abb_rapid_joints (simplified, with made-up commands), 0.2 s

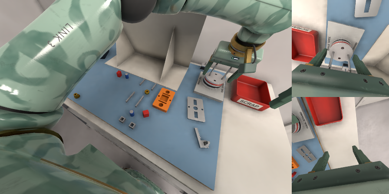R joints 146 46 -111 107 -99 109 20, 509 -222 123, 0 0 -100, 1 -100 0, 74. L joints 137 -8 -118 62 143 -85 86, 629 -55 76, 25 1 -97, 0 100 1, 82. Torso joints 155. Base. Head 30 52. Camera 221 37 327, 53 31 -79, 50 -86 0
T_ROB_R: MoveAbsJ [146.4,45.5,-111.2,106.6,-98.6,109.3,20.2], v10, fine, tool0;
T_ROB_R: g_MoveTo 74.3;
T_ROB_L: MoveAbsJ [137.0,-7.7,-118.5,61.8,142.8,-85.4,85.8], v10, fine, tool0;
T_ROB_L: g_MoveTo 81.8;
Set_torso [154.7];
Set_base [0.0,0.0,0.0];
Set_head [30.1,51.9];

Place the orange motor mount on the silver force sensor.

T_ROB_R: MoveAbsJ [146.5,45.6,-111.2,106.7,-98.6,109.4,20.2], v10, fine, tool0;
T_ROB_L: MoveAbsJ [137.5,-7.0,-111.2,57.5,143.9,-95.6,88.2], v300, fine, tool0;
Set_base [0.2,0.0,0.0];
